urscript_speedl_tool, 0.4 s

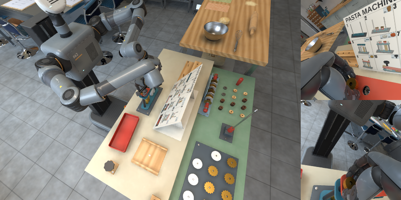R -81 646 470, -1 100 0, -57 0 82, 24, tips 17 25 123, 25 66 125, 6 65 125, -13 40 67. L -6 645 620, 0 100 0, -94 0 -34, 25, tips 17 -24 123, 25 -65 124, 6 -66 125, -13 -40 66. Base. Camera 857, -4 85 53, 100 5 0

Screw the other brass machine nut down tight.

speedl(in_tool([-0.001, 0.003, 0.001, 0.00, 0.00, 1.79]), a=5) # right
rq_move(237) # right
set_thumb([0.004, 0.016, -0.003]) # right
set_index([0.000, -0.011, -0.003]) # right
set_middle([0.000, -0.008, -0.003]) # right
set_ring([0.000, 0.000, -0.011]) # right
speedl(in_tool([0.000, 0.004, -0.001, 0.01, -0.01, 1.79]), a=5) # left
rq_move(240) # left
set_thumb([0.000, -0.025, -0.008]) # left
set_index([0.000, 0.016, -0.001]) # left
set_middle([0.000, 0.014, -0.006]) # left
set_ring([0.000, 0.001, -0.011]) # left
set_base([0.000, 0.000, 0.000])
